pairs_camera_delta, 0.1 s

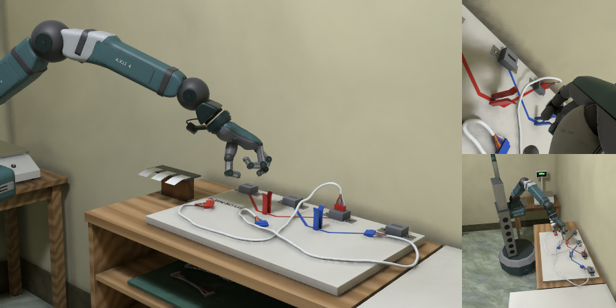R 43 58 1390, 13 98 -15, 95 -8 30, 24, tips 17 20 107, 16 74 108, 6 44 74. Base. Camera 505, 2 -97 -24

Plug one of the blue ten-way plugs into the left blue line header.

position x=+15 y=+31 z=+3 rotation rx=-1.5 ry=-1.4 rz=-0.6 grip=+1 thumb thumb_x=+0 thumb_y=+0 thumb_z=+0 index index_x=+0 index_y=+0 index_z=+0 middle middle_x=+0 middle_y=+0 middle_z=+0 | base forward=+0 left=+0 turn_left=+0.0
